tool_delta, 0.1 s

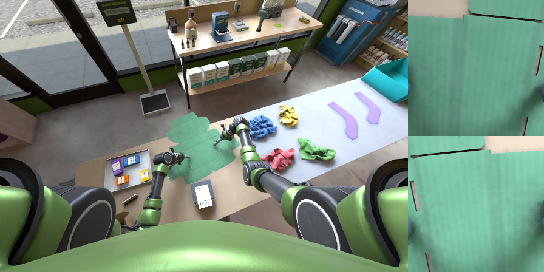R 145 911 483, -6 99 16, 89 -2 46, 126, tips 0 -75 146, 12 74 147, -12 74 147. L -173 911 316, -10 98 14, 88 2 47, 126, tips 0 75 145, 12 -74 147, -12 -74 147. Base. Head 0 60. Camera 1735, 0 87 50, 100 0 0

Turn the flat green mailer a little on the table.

R496499511500500501500 L499500512500500501500t500501500i500500500m500499500 B500500500
